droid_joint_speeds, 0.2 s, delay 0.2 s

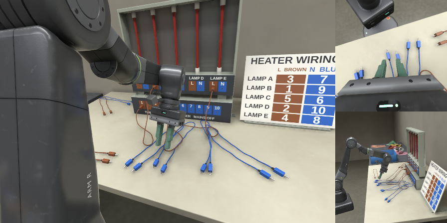R joints 10 34 75 9 95 -161, 477 -109 89, -37 22 -90, 50 86 0, 27. Torso joints 322. Base. Camera 45 -176 430, 89 8 -45, 5 -99 -9

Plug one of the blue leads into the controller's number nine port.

[-0.01, -0.03, 0.10, -0.04, -0.11, -0.04, 0.75, 0.000, 0.000, 0.000, 0.00]
